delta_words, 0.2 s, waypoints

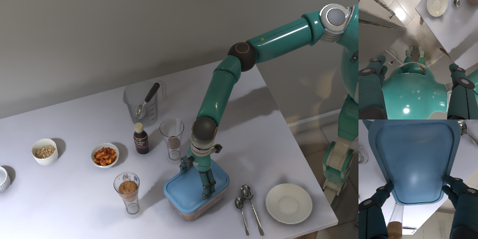R -45 1573 957, -16 98 -15, 62 -3 -78, 103, tips 0 -61 146, 12 60 147, -12 59 147. L 486 1213 1090, 1 100 1, -88 0 47, 126, tips 0 75 145, 12 -74 147, -12 -74 147. Camera 2443, -5 79 61, 100 6 0

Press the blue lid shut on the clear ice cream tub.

R right 1 down 12 away 2 tipaway 0 open 5t500497499i500503499m500503499 L near 1
